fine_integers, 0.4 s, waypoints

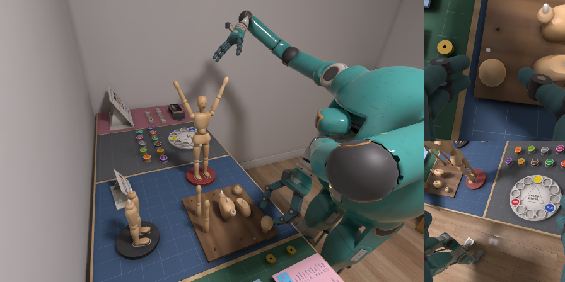R 443 -500 418, 43 61 -67, 61 -74 -28, 126, tips 0 -75 146, 12 74 147, -12 74 147. L 360 167 86, 58 27 -77, 42 -91 0, 49, tips 0 34 146, 12 -32 147, -12 -33 147. Base. Camera 580 623 584, -6 -87 -49, -100 5 4
44264,-50026,41821,-23791,-6988,-8708,12610,0,-7490,14558,1152,7363,14674,-1151,7363,14674,35972,16738,8642,-27615,-6022,-9884,4883,0,3353,14604,1152,-3208,14676,-1151,-3273,14685,0,0,0

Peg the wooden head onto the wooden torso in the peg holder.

44244,-50025,41879,-23792,-6993,-8717,12610,0,-7487,14560,1151,7360,14675,-1151,7360,14675,36535,17154,5582,-27630,-6002,-9900,4909,0,3365,14602,1152,-3291,14670,-1151,-3281,14679,-1,5,0
